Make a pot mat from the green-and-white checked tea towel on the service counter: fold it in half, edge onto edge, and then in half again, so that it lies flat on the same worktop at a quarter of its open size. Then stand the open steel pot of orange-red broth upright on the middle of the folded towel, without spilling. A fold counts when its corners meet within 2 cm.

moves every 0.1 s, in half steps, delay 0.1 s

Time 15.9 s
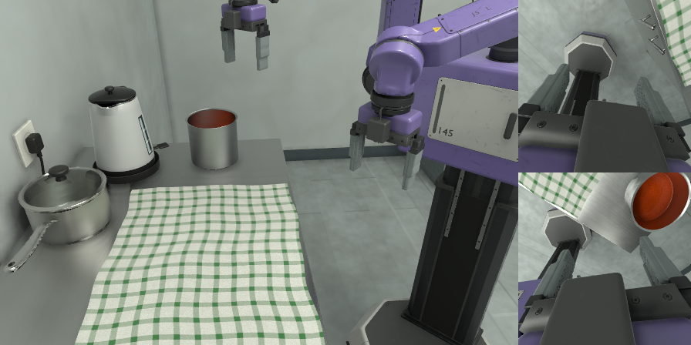C531 R490572489500600500425500566094e574515486 L554604412500600500425500566094e634524411

hold
Le500504478
Le501514445
Le501526417
Le499538405
Le495546406
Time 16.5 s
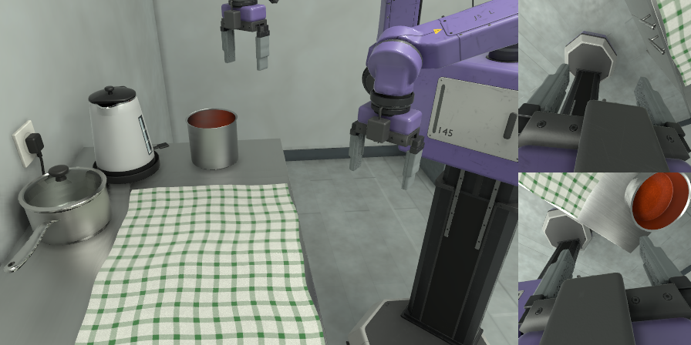C531 R490572489500600500425500566094e574515486 L554604412500600500425500567094e635526404

Le492556410
Le488564415
Le485572421
R498504498504496501460 L498500500500502500460e483572434
R485518494519478503460 L491500508501506504460e483554460
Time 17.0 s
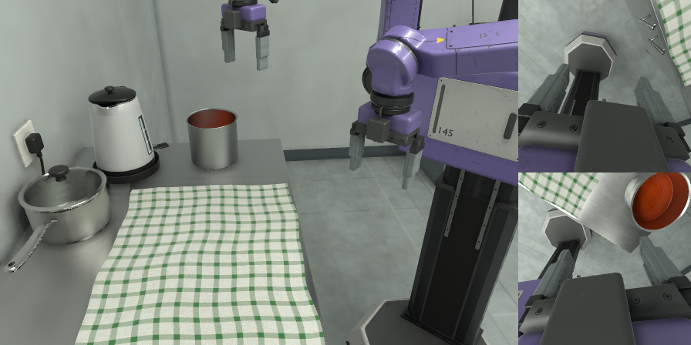C531 R490572489500600500425500566093e574515487 L554604412500600500425500566094e633538384

R470534493537458506460e486508478 L484500517501512506460e485532484
R460544492548442507476e482508479 L477500522501516508475
R454544493550436506500e482506489 L476500524499518508500
R452538493548436507500e480506487 L474498526500518510500
R450532492547434505500e483510480 L476498526500518510500
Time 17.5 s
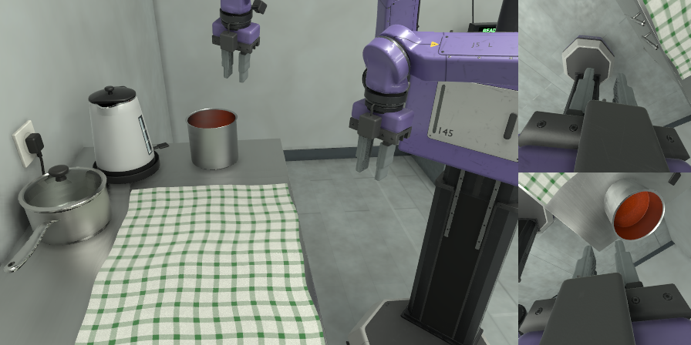C531 R482581487489595530406481528030e570517483 L549604416494600500433496575031e628546380

R448528492547434503500 L476498528500518510500
R446526492547434501500 L476500526500518512500
R444522491546434499500 L474500528500520512500
R442518491544434499500 L474500530500520512500
R440514491544432497500 L474498530500520512500
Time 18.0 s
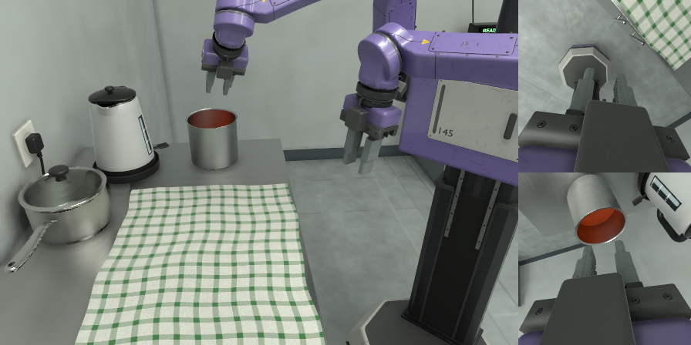C531 R471586486470581550405480477030e567519477 L544603422487599501444491583031e626548381

R440512489544432495500 L477498532500520514500e486514502
R439508487546434495500 L475498532500520514500e486516502
R439508485545434493500 L475500534498520514500e486516502
R439506485547434492500 L475500532498520514500
R439504485547434490500e487512484 L475500534498522514500
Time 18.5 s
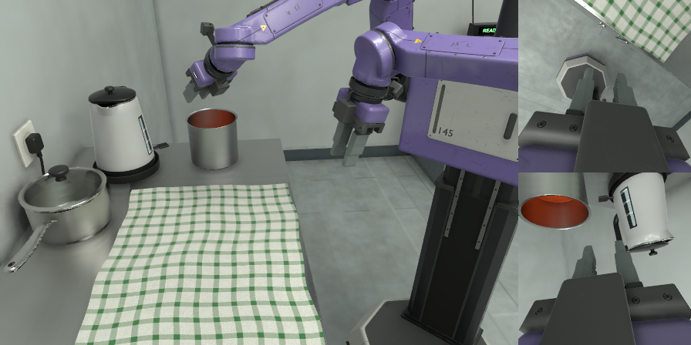C531 R458588483446565554429500429030e564522473 L539603429477597504459487590031e623551383

R439504485547436490500 L475502536498522514500
R439502483547436490500 L473502537499522516500
R441502483547436490500 L473502537499522516500
R443504483549436490500 L476502538499522516500
R447506482549438490500 L476504538499522516500
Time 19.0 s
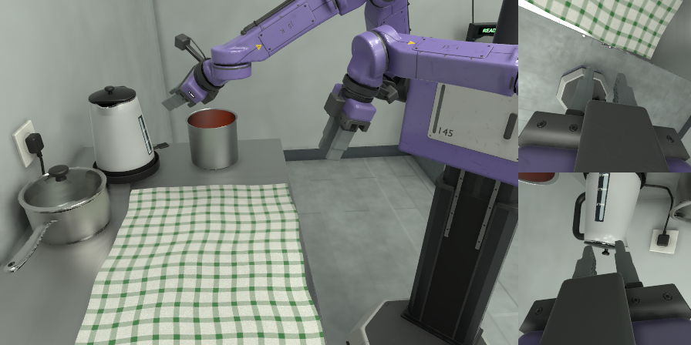C531 R444589479426552543472535411030e559525471 L533604437467594507476484596031e620553384

R448508482551438490500e481516485 L476504538499522518500e486522502
R450510482551438490500e483520480 L476506538501522518500
R454514481551440490500e484524474 L477506536501520516500
R463514486543450491500e487526470 L480508529500516514500
R472510488536460494500e492528465 L484506525500512512500
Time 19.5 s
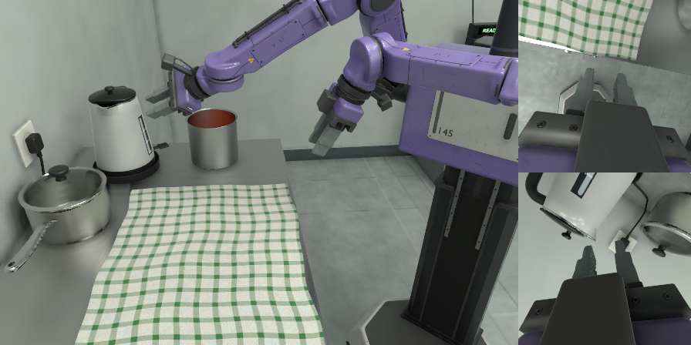C531 R433592475414545524516568428030e555528468 L528605445457589513494483598031e617558385

R478510489530466495500e493524471 L487506522500512510500
R480514489530466495500e479502509 L487506522500512510500
R477520485537460492500e461480559 L484508527498514512500
R473524482543452493500e446470592 L481512531498514514500
R473530480549444492500 L479514536499516516500
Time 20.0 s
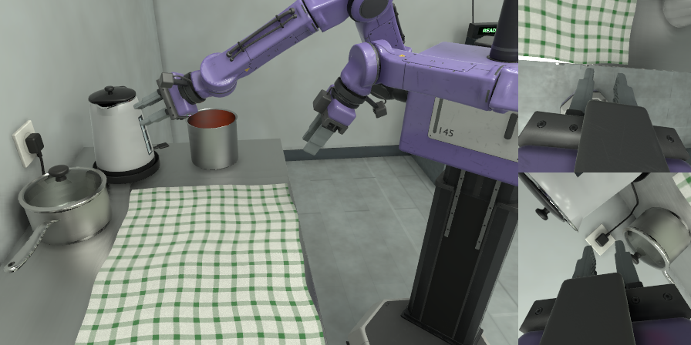C531 R428596472412545511537582456030e551531467 L524606451451585517506484599031e615561386

R474536480551442492500 L479516536499516516500
R478540477555440491500 L479520532499518516500
R482544479555442491500 L481524531501516516500
R485548482557442491500 L480526529501516516500
R488554486557442491500 L481528531498514514500e487528508
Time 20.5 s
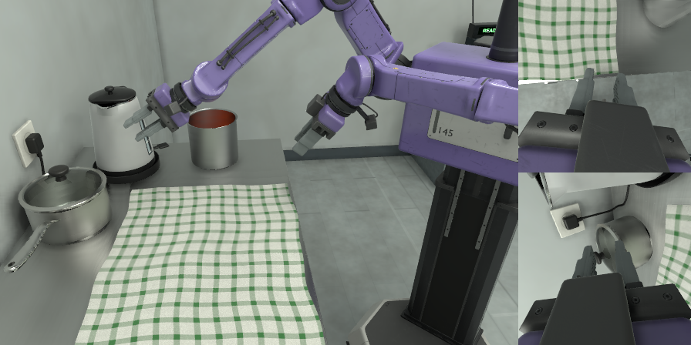C531 R422605468414551492550586512030e539529484 L519611458443579523520486597031e612565388

R488556490558444493500 L481530531498514514500e487530508
R491558493558444493500 L483534531498512514500e487534508
R493558495557446491500 L484538529498512514500
R494560499559446491500 L486540529496512513500
R492558501560448493500 L488542528496512513500
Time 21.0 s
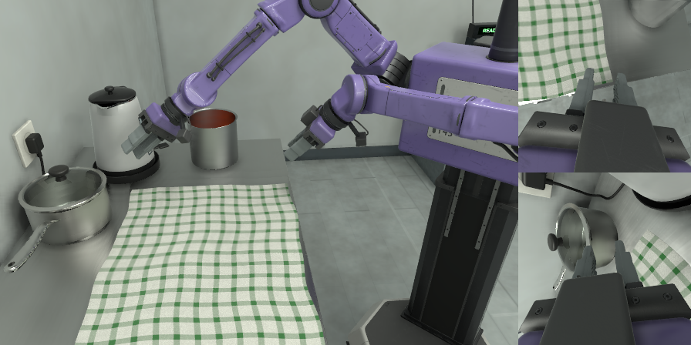C531 R420617466424563482538565566030e530534491 L515618465437573528531491595031e609572390

R491560508562448492500 L491546530496510513500
R489558510562450492500 L491550530496510513500
R488558512564452492500 L493554532496510511500e485534521
R486554514564454494500 L497558531495508509500e487534520
R484548515560460494500 L498554529495508509500e489536518
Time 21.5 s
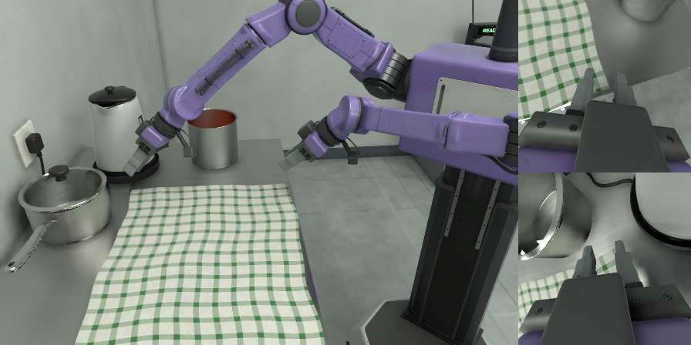C531 R418631468435575488508522597030e522542491 L513629472433568530539497592031e606577394

R489530510540474498500 L501538518e492522513
R494512503518488499500
L502504502
R502498500
hold
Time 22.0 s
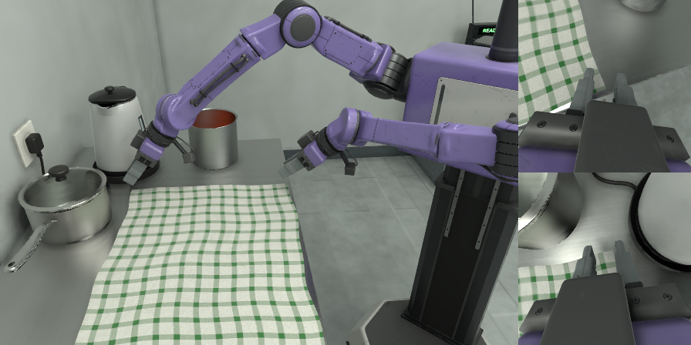C531 R416636469437578495492500600030e520548487 L513635475432567531542500591031e605582396

R500506500500500500500 L498504500
R500522498 L496522501
R500540498 L494540503
R500544498 L496544503
R500538498 L498538500
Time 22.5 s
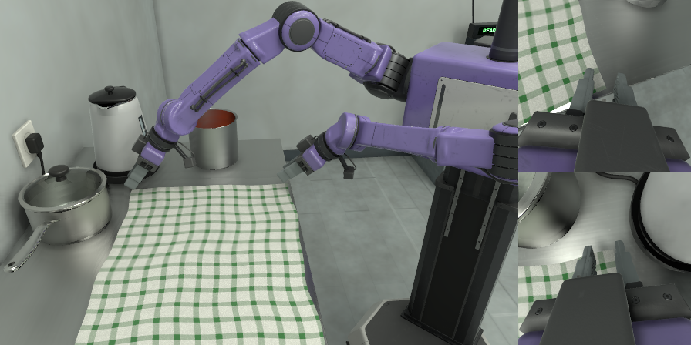C531 R416640469437578495492500600030e519550486 L512640475432567531542500591031e604583397

R500524500 L500526500
R502514500 L502516500
hold
R500504500
hold
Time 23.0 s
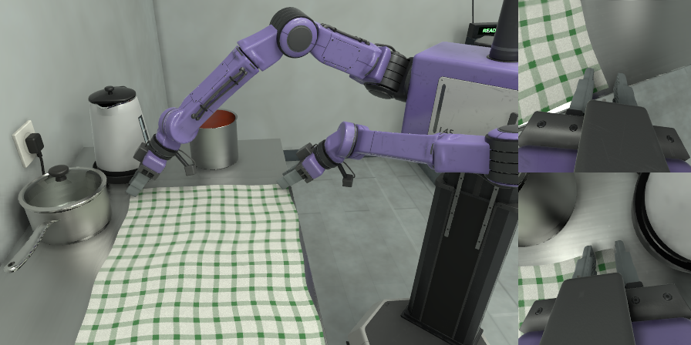C531 R416644469437578495493500600030e517553485 L512644475432566531542500591031e604586398

hold
R500504500500500500470 L498504500500500498469
hold
R498506500 L500506500
R498506502
R498504502 L500504500
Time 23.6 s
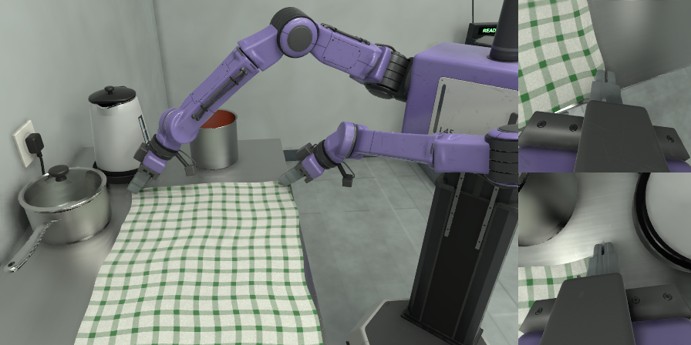C531 R416644469437577495492500600002e517553485 L512644475432566531542500591002e604586398

hold
hold
R498478502 L498478502502504502500
R499450504501498504500 L499450504503508506500e506484487
R499412506501498508500 L497414507506512509500e511468478
R503390508502496510500 L499392508508516511500e511462478
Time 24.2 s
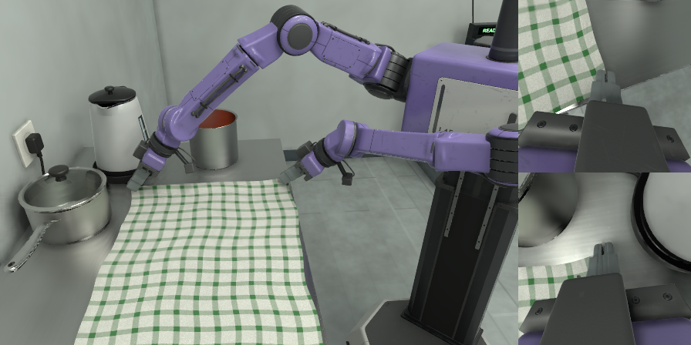C531 R415641469437577495492500600002e518551485 L512641476432565533543500590002e604585397

R503372508502496512500 L500374510508518513500e513456478
R502368510500494514500 L500368512508520513500e515458477
R500368512498492514500 L500366514510522513500e511466482
R498366512497492517500 L498366514510522513500e512474484
R498366514497490517500 L499366516512524512500e508486489
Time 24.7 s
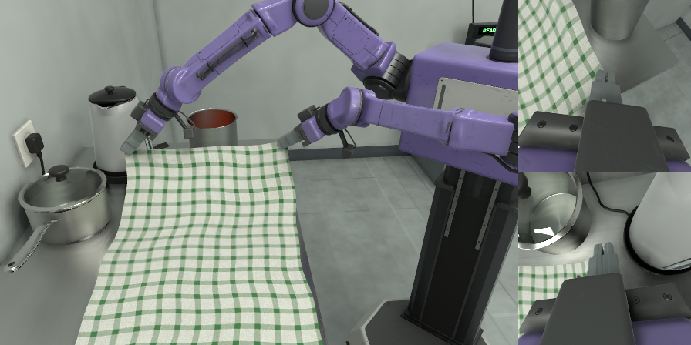C531 R416615471430571492488499599002e527537491 L512614478432557546555499583002e607576392

R501366516497490519500 L501366516512524514500e505496493
R501366516495488519500 L501366516516526514500e502502498
R501366516493488519500 L501366516516526514500e495510507
R499364516491486520500 L501366518518524513500e492510513
R499366516491486518500 L501366518516524514500e488506524
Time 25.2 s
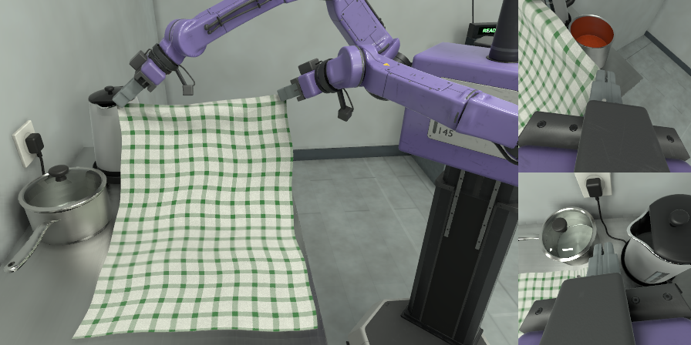C531 R416585474422560484480500598002e536526503 L511585481437545563570497572002e608574391

R499366516492488515500 L501368516516520512500e489482530
R500378512494490511500e518494538 L500378512511514508500e497452531
R501432496e509496509 L502432498505504503500e508446509
R501498480500496500500e500500486 L501498482496496499500
R501564467503498495500e487504472 L501564467489486494500
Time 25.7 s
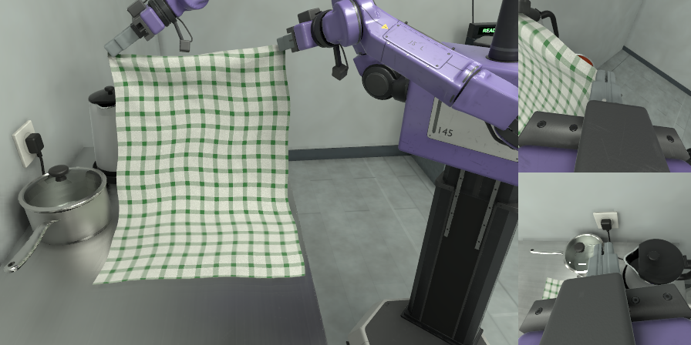C531 R416558478418551474472503596002e541524515 L511558485443534575579496561002e606569397

R498600464505500493500 L498600464486482490500
R499610468505502491500 L499608470486480490500
R502596475503502491500 L500596478488482490500
R504560485 L502562486
R505528493 L503530493495496497500
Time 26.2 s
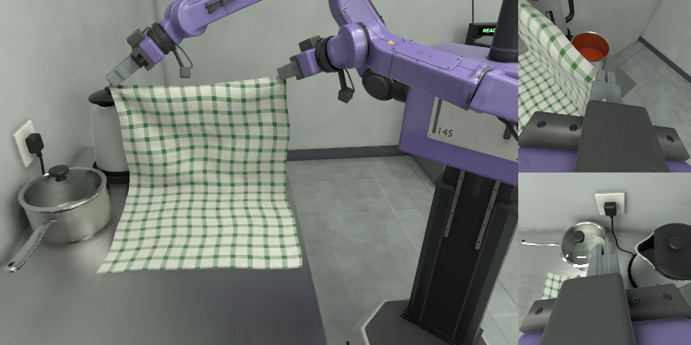C531 R415576471420555476472502596002e538525507 L511576478437544564570498571002e610565390

L502508498
hold
R500500500
hold
hold
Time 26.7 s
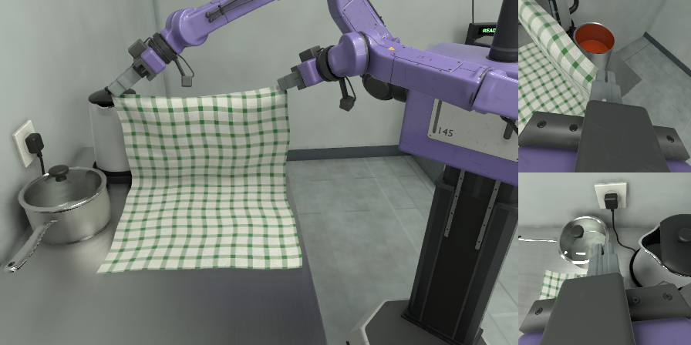C531 R416580470421556476472502596002e537526506 L511580477437546562569498572002e611564390

hold
hold
hold
hold
hold
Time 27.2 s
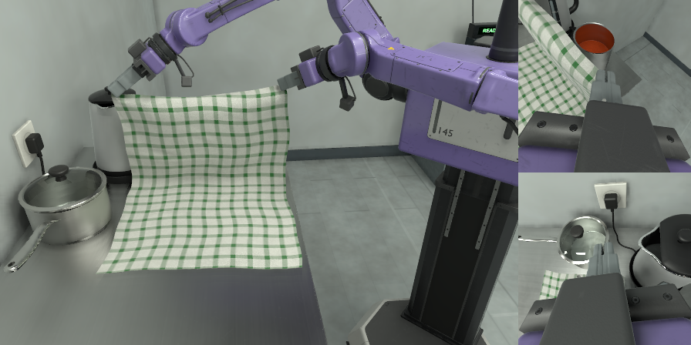C531 R416580470421556476472502596002e537526506 L511580477437546562569498572002e611564390

hold
hold
hold
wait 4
R503518481501500496500 L503516479497496496500e504504489
R504538463503502493500 L503534457493494495500e512506476
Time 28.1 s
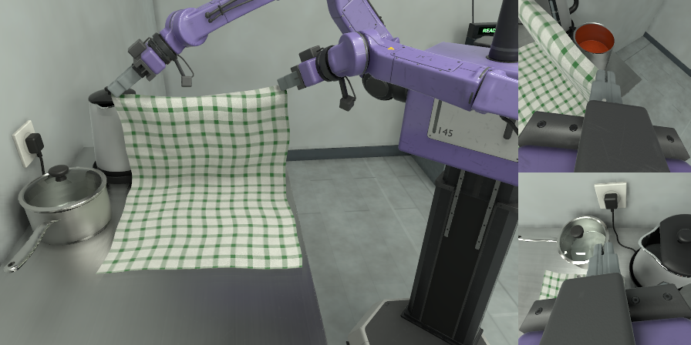C531 R416580470421556476472502596002e537526506 L511580477437546562569498572002e611564390

R506556436505502491500 L505550430491492491500e519508465
R505562418505502491500 L504558412491490491500e524510458
R505562404505502491500 L507560402490490489500e527510455
R506558398503502493500 L506558398488488490500e529512455
R506554396503502495500 L506556396488488490500
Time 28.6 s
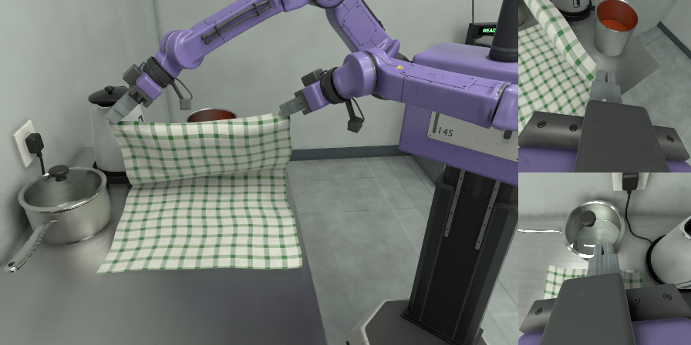C531 R417593452425563479474501597002e533531488 L512592458436555553563499578002e616567381

R507554394501502496500 L505556394490488489500
R505556394 L505556394492490489500
R506558396500502498500 L503558394492488489500
R504562400 L502564396492488491500
R505566404 L503570402494488491500e526530470
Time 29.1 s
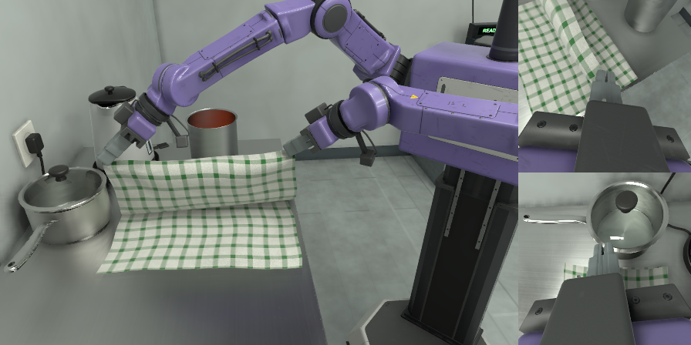C531 R418605431426565481476500597002e532540473 L513604437436562544557500582002e622569373

R506574410500502502500 L504576408495488493500e522536472
R505582416 L505584414495488493500e522540474
R504590422501502504500 L503590420495488495500
R503592431499502504500 L502596427497488494500
R504592439499502506500 L502594435497488496500
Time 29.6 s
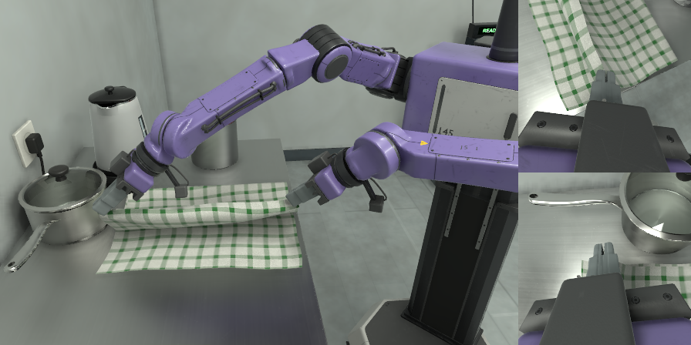C531 R419622412425564483477500597002e531558458 L514622417435567536549500587002e627577367

R504588447 L501590443497490496500e511538490
R503576457499500504500 L501578455497492496500e507538493
R501562467499500504500 L501564467499494496500
R501538482 L501538484500496498500
hold
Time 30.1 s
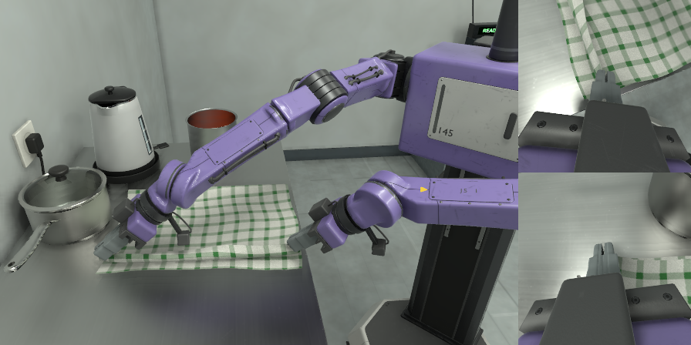C531 R419640401423561483479500598002e530579453 L514640407435569531543500590002e628585365

L502502500
hold
hold
hold
hold
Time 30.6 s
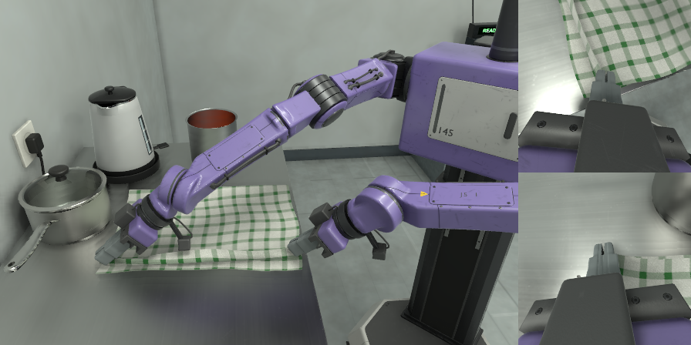C531 R419641401423561483478500598002e530582452 L514641406435569531543500590002e629586365

hold
R500498500500500500540 L500500500500500500535
R500500500500500500540
R500500500500500500535 L500500500
hold
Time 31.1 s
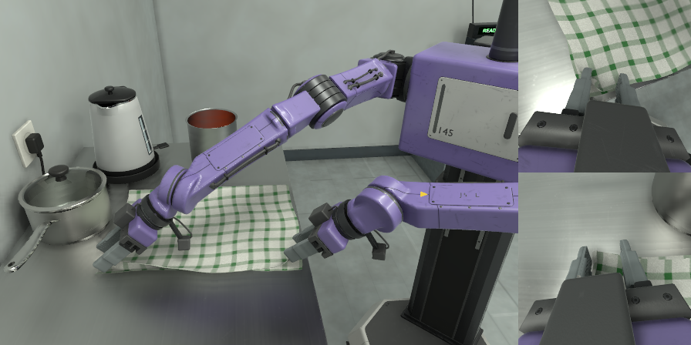C531 R419641401423561483479500598042e530582453 L514641406435569531543500590037e629586365

hold
hold
hold
R500494510500502498500 L499494508494496491500
R500486524499502496500 L497488519490490477500
R500482538501504494500 L493486533484486466500
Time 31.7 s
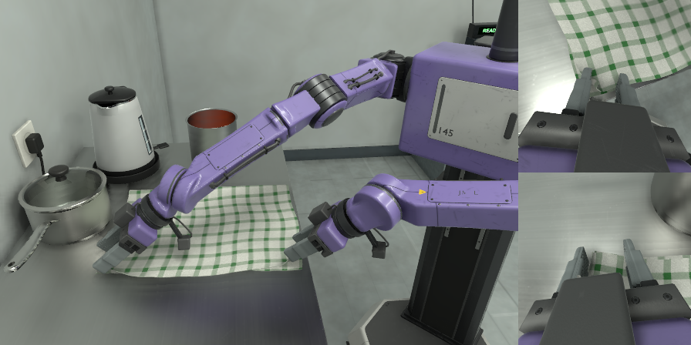C531 R419641402423561484479500598051e530581453 L514641407437572529542500591037e628585366

R500484549501504492500 L492490542484482462500
R501492555 L495498545484482464500
R501500555501502494500 L495504543488484465500
R502512550501502494500 L496516537491486469500e450496567
R501520544 L497524529492486475500
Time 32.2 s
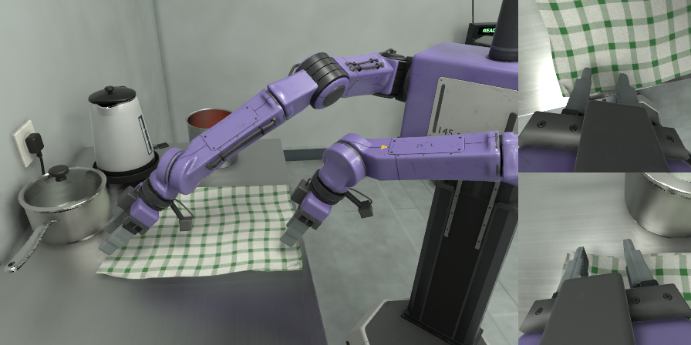C531 R419639413426565485481500598051e530571454 L512640416456589514530500595037e615574379

R499526520501500496500 L501528508493488479500
R496520490 L503522481495488483500
R496514464 L506512459498490486500
R496506452 L508506446498492488500
R496502448 L509504444498494490500
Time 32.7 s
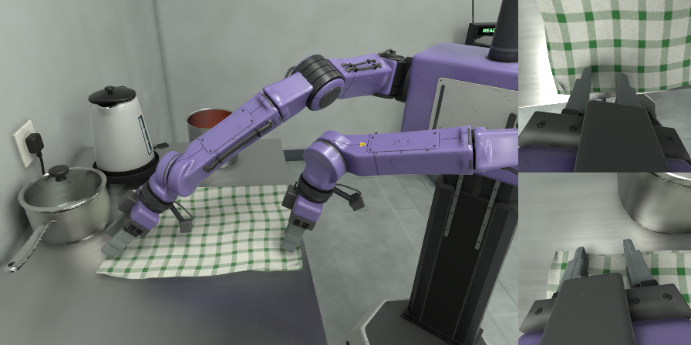C531 R419643413427567486481500598051e528573455 L513644414469595507521500598037e609576388

R494502448500498500500 L510504446497494492500
R498500452 L508500446497494492500
R505496457 L508496448499492492500
R506480465 L505482455499492492500
R506464475 L503468469499494494500e500498500
